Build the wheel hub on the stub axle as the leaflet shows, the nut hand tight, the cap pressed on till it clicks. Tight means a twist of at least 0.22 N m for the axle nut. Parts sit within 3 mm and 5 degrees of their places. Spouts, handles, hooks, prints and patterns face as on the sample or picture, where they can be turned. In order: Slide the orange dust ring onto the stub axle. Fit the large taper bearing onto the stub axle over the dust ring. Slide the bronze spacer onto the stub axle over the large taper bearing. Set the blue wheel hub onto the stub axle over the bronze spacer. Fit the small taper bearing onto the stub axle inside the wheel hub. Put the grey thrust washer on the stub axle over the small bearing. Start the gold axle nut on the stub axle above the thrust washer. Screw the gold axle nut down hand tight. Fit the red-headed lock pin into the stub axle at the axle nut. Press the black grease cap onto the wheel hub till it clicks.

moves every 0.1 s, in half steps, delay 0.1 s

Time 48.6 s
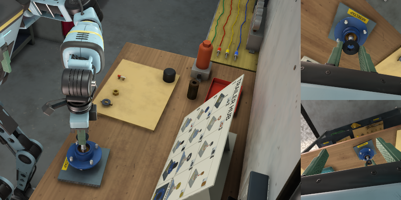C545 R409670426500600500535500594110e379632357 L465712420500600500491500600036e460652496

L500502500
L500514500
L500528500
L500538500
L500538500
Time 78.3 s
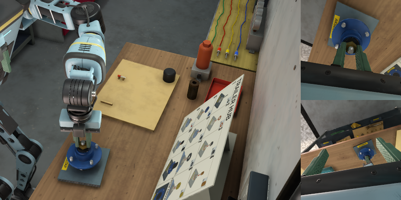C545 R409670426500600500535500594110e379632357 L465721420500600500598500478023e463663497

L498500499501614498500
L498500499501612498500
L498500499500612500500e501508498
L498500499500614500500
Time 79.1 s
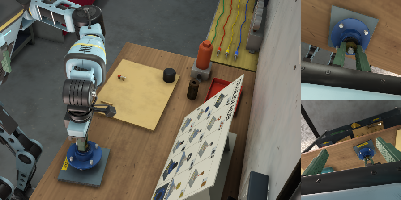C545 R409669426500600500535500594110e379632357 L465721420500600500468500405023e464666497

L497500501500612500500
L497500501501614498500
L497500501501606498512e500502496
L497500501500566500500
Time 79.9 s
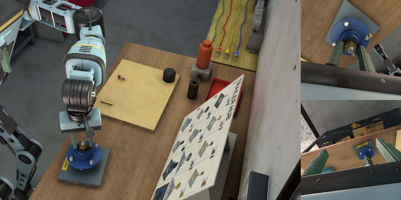C545 R409670426500600500535500594110e379632357 L465721420500600500402500479035e464666497

hold
L500500500500454500500
L500500500500408500500e499496497
L500500500500388500500
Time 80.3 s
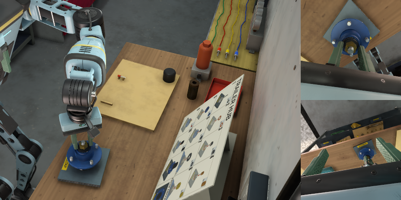C545 R409670426500600500535500594110e379632357 L465722420500600500420500439035e464666497

L500500500500388500500e499492502
L500500500500388500500
L500498500500386500500
L500500500500386500500e499494502
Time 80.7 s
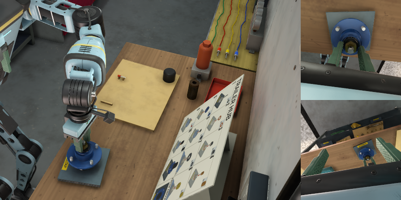C545 R409670426500600500535500594110e379632357 L465721420500600500492500400035e463665497

L500500500500388500500
L500500500500388500500e499494502
L500500500500388500500
L500500500500388500500e498488504
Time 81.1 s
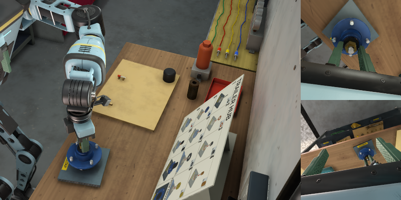C545 R409670426500600500535500594110e379632357 L465722420500600500569500427035e463664497

L500500500500388500500
L500500500498388499500
L500500500498388499500e500494500
L500500500499386502500
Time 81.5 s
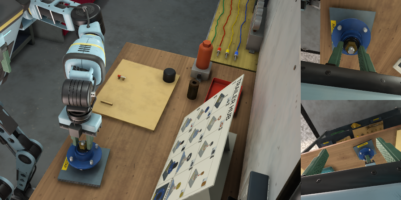C545 R409670426500600500535500594110e379632357 L465722420500600500600500502035e463662497

L500498500499386502500e498488499
L500500500500388500500
L500500500500388500500
L500500500500388500500e496488498
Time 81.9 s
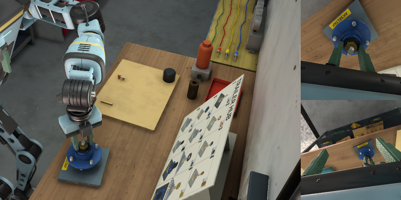C545 R409670426500600500535500594110e379632357 L465722420500600500565500576035e463661497

L500500500500396500500
L500498500500434500500
hold
L500500500500496500500
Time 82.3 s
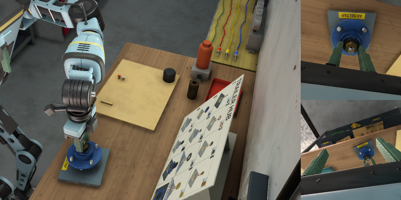C545 R409670426500600500535500594110e379632357 L465721420500600500531500595035e462659496

L500500500500500500482
hold
hold
hold
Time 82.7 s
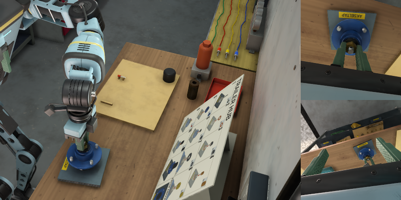C545 R409670426500600500535500594110e379632357 L465721420500600500531500595023e462659496

L500500500500508500500
L500500500500546500500
L500502500500588500500e502506501
L500502500500608500500
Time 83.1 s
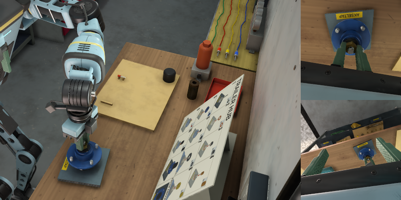C545 R409669426500600500535500594110e379632357 L465721420500600500560500580023e463660497

L500502500500612500500
L500502500500612500500e503510499
L498502499500612500500
L498502499500612500500e501506498
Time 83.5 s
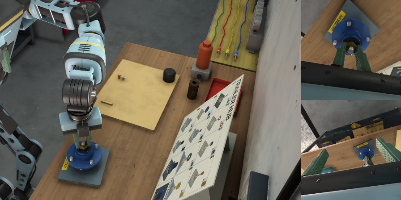C545 R409670426500600500535500594110e379632357 L465721420500600500600500509023e463662497

L498502499502614501500
L498502499502614501500
L498502499500612500500e501508498
L498502499500612500500
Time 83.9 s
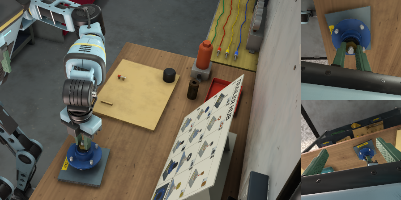C545 R409669426500600500535500594110e379632357 L465722420500600500566500425023e463664497

L498502499500614500500e500502500
L498502499500614500500
L498502499500612500500
L498502499500612500500e501506503
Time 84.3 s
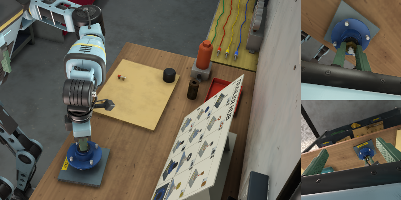C545 R409670426500600500535500594110e379632357 L465722420500600500489500401023e463665497

L497502501500614500500
L497502501500612500500
L497502501500612500500e501504498
L497502501500614500500
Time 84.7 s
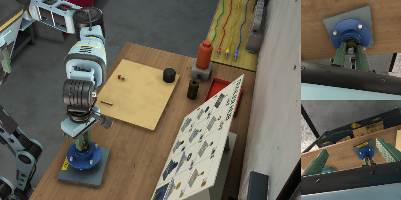C545 R409670426500600500535500594110e379632357 L465722419500600500425500434023e464666497

L497502501501606498512
L497502501501566498500
L500500500500524500500
hold
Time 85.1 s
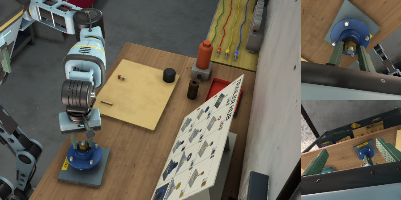C545 R409669426500600500535500594110e379632357 L465722420500600500402500479035e464667497

hold
hold
L500500500500456500500e499490502
L500500500500410500500
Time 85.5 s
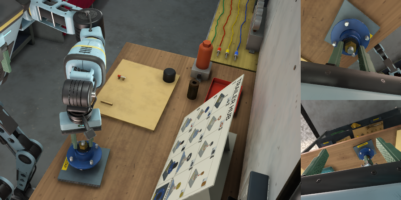C545 R409669426500600500535500594110e379632357 L465722420500600500409500458035e464666497

L500500500500392500500
L500500500500392500500e499494502
L500500500500392500500
L500500500500392500500
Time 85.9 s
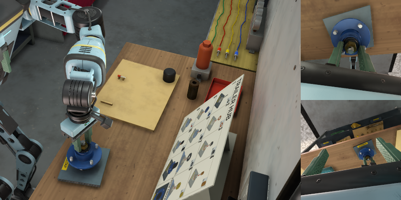C545 R409670426500600500535500594110e379632357 L465722420500600500468500405035e463665497

L500502500500392500500e499496497
L500500500500392500500
L500498500500392500500
L500498500498392499500e500490500
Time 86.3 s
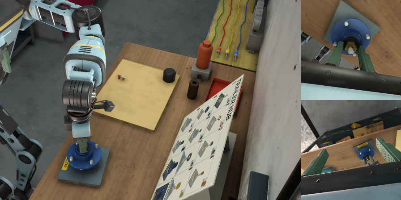C545 R409670426500600500535500594110e379632357 L465722420500600500546500411035e463665497

L500500500498392499500
L500500500500392500500
L500502500499392502500e499494497
L500500500500392500500
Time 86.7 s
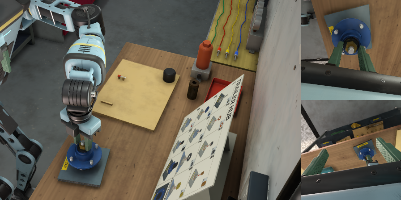C545 R409670426500600500535500594110e379632357 L465722419500600500596500471035e463663497

L500500500500392500500
L500500500500392500500e497490501
L500500500500392500500
L500498500500392500500
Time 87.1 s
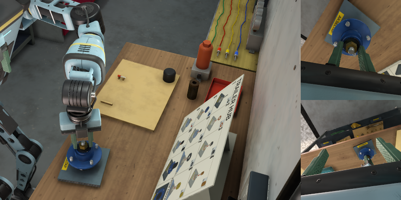C545 R409669426500600500535500594110e379632357 L465722420500600500587500549035e463661496

L500502500499392502500e499492502
L500500500498392499500
L500498500498392499500
L500498500500392500500e496488498
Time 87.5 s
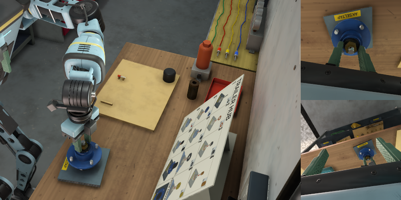C545 R409670426500600500535500594110e379632357 L465722420500600500535500594035e463660497

L502500501499392502500
L500500500500392500500
L500500500500392500500e496486500
L500500500500398500500
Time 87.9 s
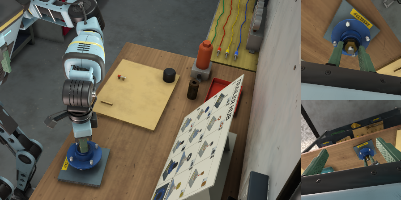C545 R409669426500600500535500594110e379632357 L465722420500600500448500586035e462657496

L500500500498436499500
L498500499500478500500
L500500500500496500500
L500500500500500500482
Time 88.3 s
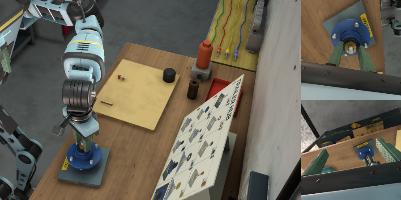C545 R409670426500600500535500594110e379632357 L465722420500600500433500574033e461656496

hold
hold
hold
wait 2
L500500500500544500500
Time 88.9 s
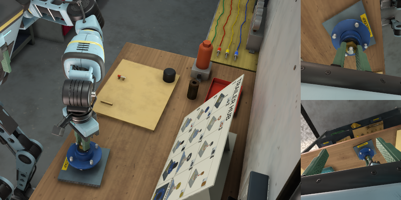C545 R409670426500600500535500594110e379632357 L465722420500600500433500574023e462656496

L500500500500590500500e503508499
L500500500500606500500
L500500500500608500500
L500500500500608500500e503510499
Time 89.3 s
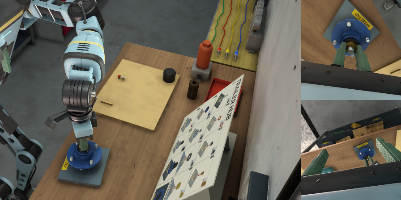C545 R409670426500600500535500594110e379632357 L465722420500600500488500599023e462659497

L500500500500608500500
L500500500500608500500
L500500500500608500500e502508496
L500500500501608498500
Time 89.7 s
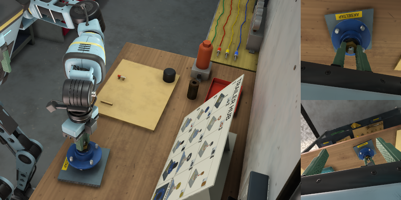C545 R409670426500600500535500594110e379632357 L465722420500600500571500570023e463661497

L500502500501608498500
L500502500502608501500e499506497
L498502499502608501500
L498502499501608498500
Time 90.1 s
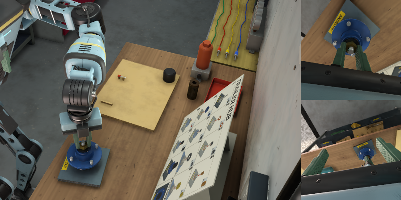C545 R409669426500600500535500594110e379632357 L465722420500600500600500508023e463663497

L498502499500610500500e501508498
L498502499500610500500
L498502499501608498500
L498502499500608500500e500502500
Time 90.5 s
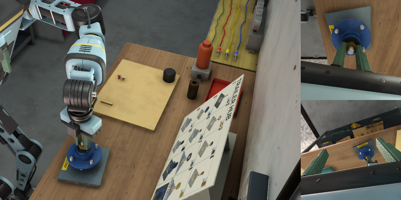C545 R409670426500600500535500594110e379632357 L465722420500600500568500426023e463665497

L498502499500608500500
L498502499500608500500
L498502499500608500500
L498502499500608500500e500502500
